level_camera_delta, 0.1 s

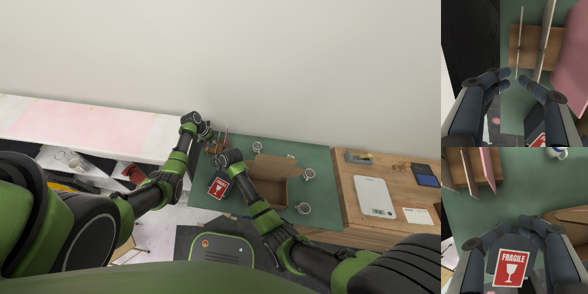R 27 857 404, 24 93 27, 96 -18 -23, 13, tips 0 -15 145, 12 14 147, -12 14 147. L -77 871 538, -6 99 12, 98 8 -18, 13, tips 0 15 145, 12 -14 146, -12 -14 146. Base. Camera 984, 0 86 51, 100 0 0

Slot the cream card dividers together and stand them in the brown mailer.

R500500500500500500501t500500501i500500500m500500500 L501524500498497500501t500500500i500500500m500500500 B500500500
